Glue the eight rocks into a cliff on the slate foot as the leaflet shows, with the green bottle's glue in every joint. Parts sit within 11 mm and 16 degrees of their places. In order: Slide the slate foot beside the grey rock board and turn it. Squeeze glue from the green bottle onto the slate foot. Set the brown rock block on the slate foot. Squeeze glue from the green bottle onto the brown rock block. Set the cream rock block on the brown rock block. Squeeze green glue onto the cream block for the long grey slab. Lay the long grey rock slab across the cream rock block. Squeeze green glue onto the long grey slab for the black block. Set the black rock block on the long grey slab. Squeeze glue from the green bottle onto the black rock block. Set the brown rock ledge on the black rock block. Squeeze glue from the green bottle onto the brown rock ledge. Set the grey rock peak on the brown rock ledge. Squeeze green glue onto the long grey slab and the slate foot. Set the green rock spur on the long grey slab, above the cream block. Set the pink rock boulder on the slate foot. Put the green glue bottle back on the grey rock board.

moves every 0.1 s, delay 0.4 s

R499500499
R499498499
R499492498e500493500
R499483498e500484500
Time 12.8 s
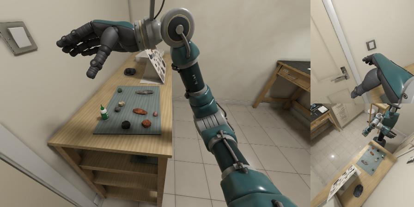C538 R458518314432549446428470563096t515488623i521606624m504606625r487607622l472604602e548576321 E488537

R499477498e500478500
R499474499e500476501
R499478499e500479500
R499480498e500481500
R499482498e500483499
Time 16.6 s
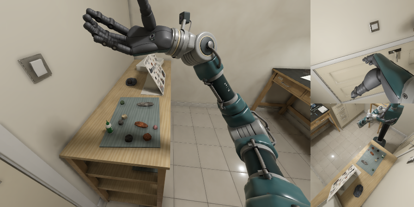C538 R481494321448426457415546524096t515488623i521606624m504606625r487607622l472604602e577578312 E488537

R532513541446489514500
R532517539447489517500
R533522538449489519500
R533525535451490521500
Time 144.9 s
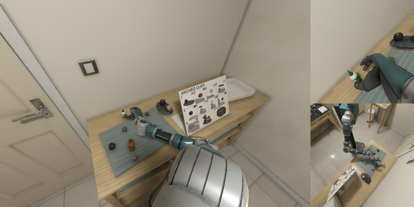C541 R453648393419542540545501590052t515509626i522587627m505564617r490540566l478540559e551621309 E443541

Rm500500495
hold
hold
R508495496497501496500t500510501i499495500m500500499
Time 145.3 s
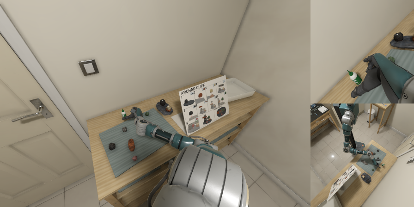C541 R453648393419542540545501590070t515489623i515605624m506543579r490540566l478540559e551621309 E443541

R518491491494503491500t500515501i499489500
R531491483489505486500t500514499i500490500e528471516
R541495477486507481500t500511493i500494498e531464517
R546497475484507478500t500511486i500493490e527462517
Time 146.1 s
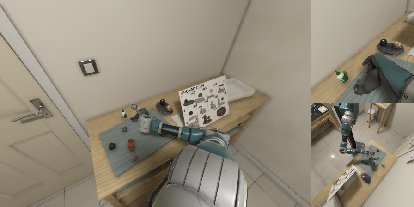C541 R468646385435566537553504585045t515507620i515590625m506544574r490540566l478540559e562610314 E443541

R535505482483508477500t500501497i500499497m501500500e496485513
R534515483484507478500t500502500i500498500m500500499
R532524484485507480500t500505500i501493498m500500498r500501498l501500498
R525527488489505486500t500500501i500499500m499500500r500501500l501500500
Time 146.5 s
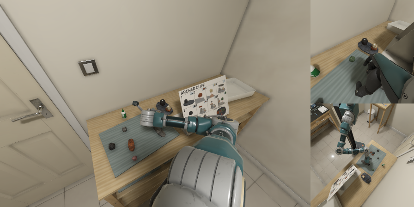C541 R487647376464590524563505577035t515513611i515581613m506544574r490540566l478540559e568597321 E443541

R516522492493503491500t500503500i500497499m500500499r500500499l501500499
R508512495t501505499i501495499m500500497r500500497l500500498
R502504498r500500497
Rt500495499i500505498m500500502r500500502l500500502
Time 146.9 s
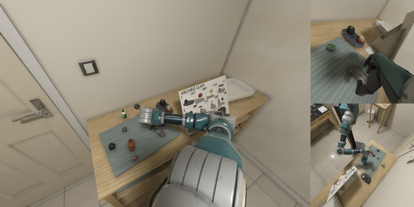C541 R502655369494600504572501570028t515517610i515577613m506544573r490540565l479540558e566594324 E443541

Rr500500502l500499503
Rt499493500i499507499r500500502l500500502
Rr500500501l500500501
R500499500
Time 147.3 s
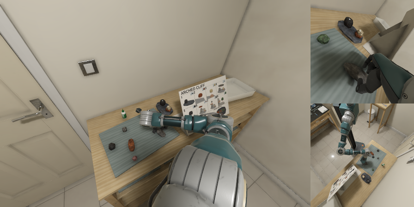C541 R505660367500600500573500568022t516521609i516572612m506544570r490540563l479540556e565597324 E443541

hold
hold
hold
R500500499
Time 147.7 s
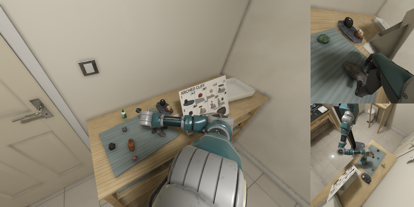C541 R505660367499600500573500568033t515514609i515580610m506544574r490540566l479539559e565597323 E443541

R500502499
R500504499
R500504499
R499504499
R499504498
R500505498
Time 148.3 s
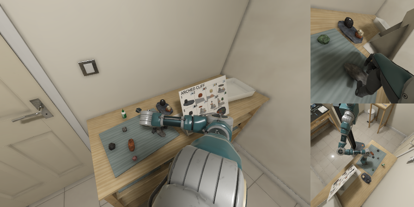C541 R505660368499600500573500568034t515514609i515580610m506544574r490540566l479539560e564597324 E443541

R500505499
R500505499
R500504499
R500504499
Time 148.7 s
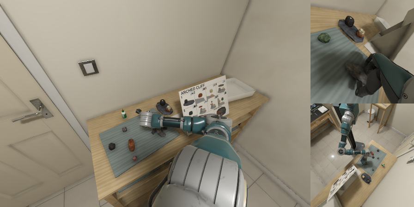C541 R505662368499600500573500568034t515514609i515580610m506544574r490540566l479539560e564598323 E443541

R500505499
R500504499
R500499499
Rt500500501i500500501
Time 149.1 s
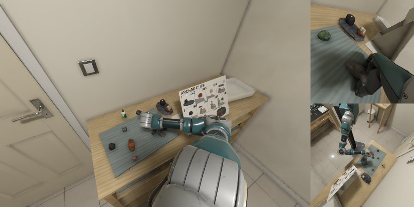C541 R505665368499600500573500568034t515514609i515580610m506544574r490540566l479539560e563599322 E443541

hold
hold
hold
hold
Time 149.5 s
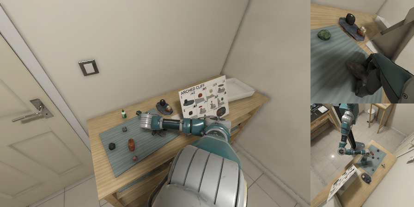C541 R505665368499600501573500568034t515513609i515580610m506544574r490540566l479539560e563600323 E443541

R500500498t501502497i501498497
Rt500504500i500496499r500500499l500500499
Rt501508499i501492498m500500497r500500497l500500497
Rt501510498i502490497l501500497
Rt501498498i500502499m500500501r500500501l500500501
R500501499l500500502
R500502499t500498500i500498500
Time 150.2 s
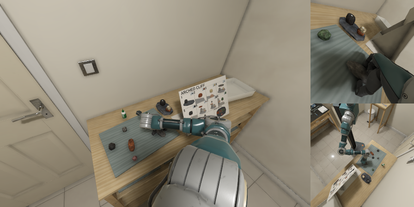C541 R505665368499600500573500568031t516515608i516578609m506544574r490540566l479539560e563600322 E443541

Rt500504500i501492498m500500499r500500499l500500499
R500500499t500508500i502488497m500500497r500500497l501500497
Rt500509499
Rt501511497i502490497m500500497r500500497l501501497
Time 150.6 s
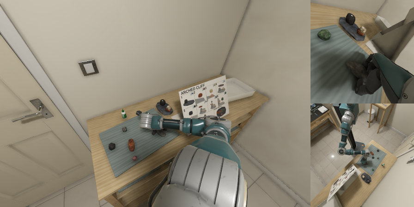C541 R505666368499600500573500568028t516517607i516577608m506544573r490540565l479539559e563600322 E443541

Rm500500497r500500497
Rm500500497l500500498
Rm500500497r500500497l500500498
hold
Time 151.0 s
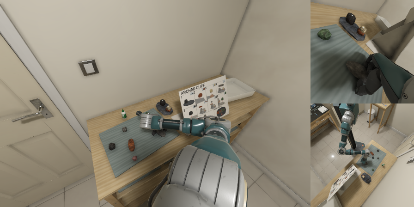C541 R505666368499600500573500568026t516517607i517572607m506544572r490540563l479539557e563600322 E443541

R500497499m500500497r500501497l500501498
R500486499
R500475504500501500500m500500497l500501498
R505472520500502500500i501489497r499501499
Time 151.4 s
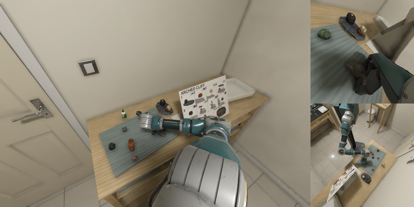C541 R505666368499600500573500568025t516518607i517572607m506544568r490540560l479540554e563600322 E443541

R510473537500503500500
R513476549500504500500m500501499r499501499l500501499e494483514
R514479553500505500500e490485515
R514480554500505500500
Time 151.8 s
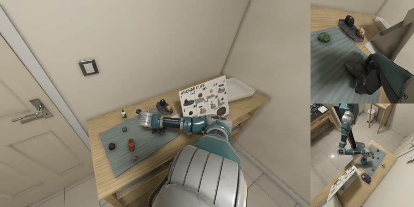C541 R505661369499600500573500568024t516519607i517572608m506544565r491541557l479541552e564598323 E443541

R515480553500505500500r500501499
R515479553501505500500
R515484551501505500500
R514500548501505500500
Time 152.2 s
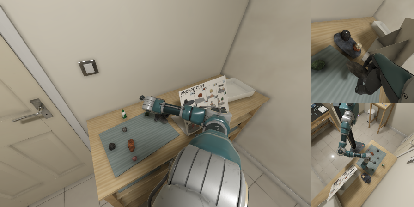C541 R510651388500600500577501563024t517519607i517572608m506545563r490542556l478542551e561592329 E443541

R512515541501505500500
R508521528
R504518516501501499500
R502510505
